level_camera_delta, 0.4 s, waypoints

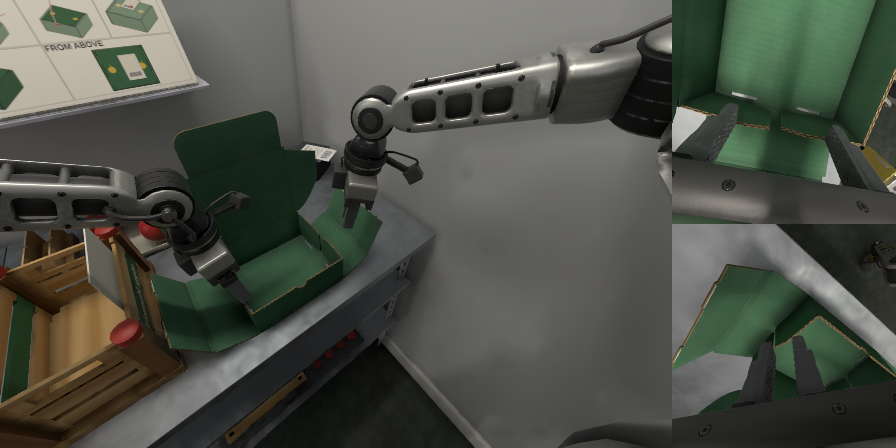R 24 346 370, -16 99 2, -2 1 -100, 19. L -194 409 271, 12 99 8, 62 -1 -78, 88. Base. Head -11 45. Camera 501, 0 70 71, 100 0 0

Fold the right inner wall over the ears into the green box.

R519500544495534511494 L497509501499500500501 B500500500 E500500
